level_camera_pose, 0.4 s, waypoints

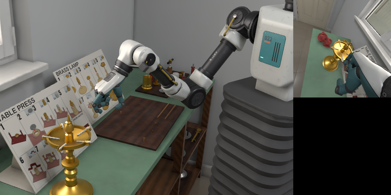R -100 556 1086, 4 100 -5, -84 0 -55, 32, tips 16 14 109, 16 79 109, 6 44 74, -10 40 66, -22 39 60. Base. Camera 834, 2 41 91, 100 -5 0
R475639521504600495416500445032t500500500i500500500m500500500r500500500l500500500 B500500500

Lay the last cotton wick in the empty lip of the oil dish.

R479636535501600499406501467032t500501500m500500501
